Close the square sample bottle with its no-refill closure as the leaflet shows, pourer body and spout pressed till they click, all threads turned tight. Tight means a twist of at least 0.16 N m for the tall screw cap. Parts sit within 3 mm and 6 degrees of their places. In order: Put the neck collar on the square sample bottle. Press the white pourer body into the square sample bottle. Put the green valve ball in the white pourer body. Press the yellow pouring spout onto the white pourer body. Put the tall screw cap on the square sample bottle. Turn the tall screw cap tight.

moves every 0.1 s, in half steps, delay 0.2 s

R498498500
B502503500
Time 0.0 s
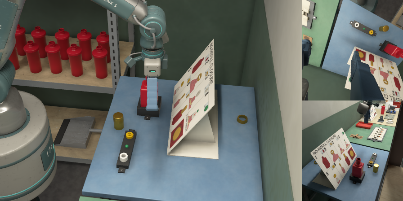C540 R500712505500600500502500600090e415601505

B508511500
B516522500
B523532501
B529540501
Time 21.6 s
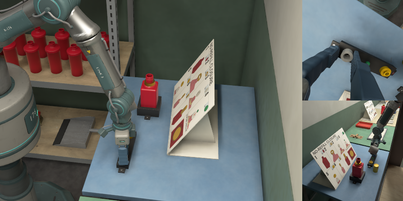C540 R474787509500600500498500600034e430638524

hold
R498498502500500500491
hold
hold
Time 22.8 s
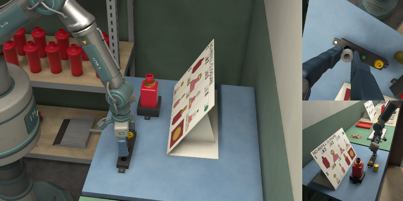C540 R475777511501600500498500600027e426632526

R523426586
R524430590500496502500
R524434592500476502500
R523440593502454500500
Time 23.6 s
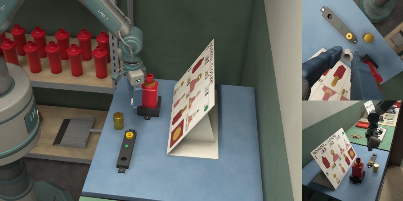C540 R484749546500600500460500592027e416617548

R517468566500416500500
R520468567500416500500
R517470571500416500500
R520474575500418500500
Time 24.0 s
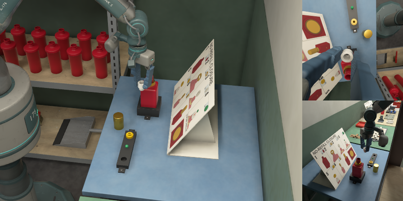C540 R488743561500600500413500550027e415616555

R519478572502430499500
R516484564502446500500
R510490548500464500500
R507494531500478500500
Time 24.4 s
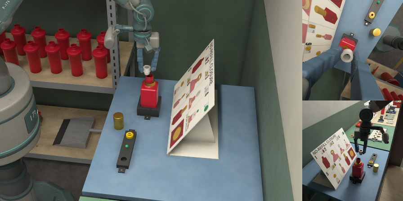C540 R493738577500600500400500495027e415617562

R502496514
hold
hold
hold
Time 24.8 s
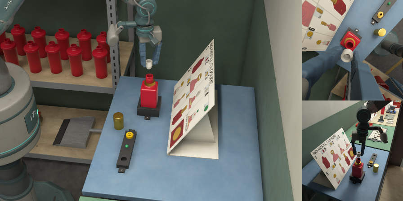C540 R494737583500600500402500481027e416618566

hold
R498498498
R499498496
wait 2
R496496497
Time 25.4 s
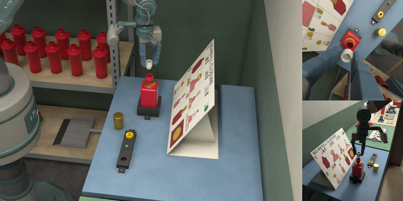C540 R494737583500600500402500482027e416618566

hold
R498498498
R499506494
R500512488
R500518488
R500520490
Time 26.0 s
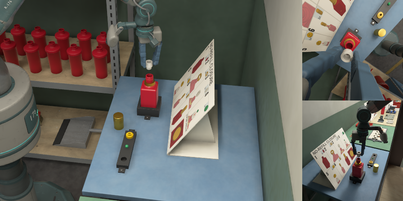C540 R495738582500600500402500482027e417619565

R499518494
R499512496
R498510498
R498512498
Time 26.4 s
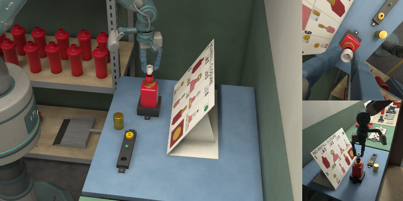C540 R495742580500600500402500482027e419620565

R498512500
R498512500
R498510500
R498508498
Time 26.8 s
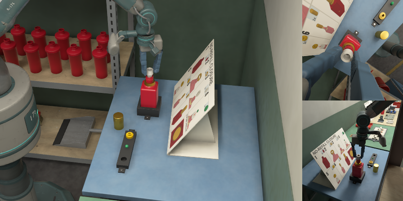C540 R495745580500600500402500482027e420622565

R498508498
R498512500
R498516500
R498520500
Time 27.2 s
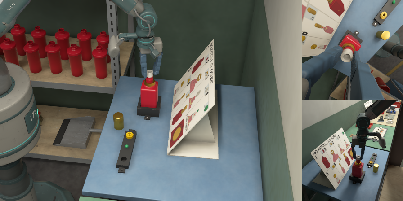C540 R495747580500600500402500482027e421623565

hold
hold
hold
R498508500
